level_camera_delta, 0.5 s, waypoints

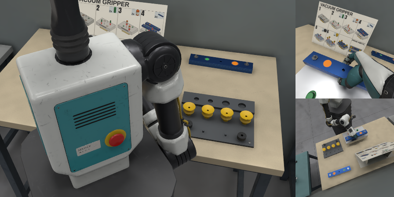R -88 808 1006, -38 92 10, 22 -1 97, 44, tips 15 16 124, 23 75 125, 6 75 125, -10 43 55, -22 42 50. Base. Camera 938, 0 68 73, 100 1 0

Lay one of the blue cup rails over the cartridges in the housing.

R500511499500500500485t503524495i499487497m500488497r500500500l500500500 B500500500
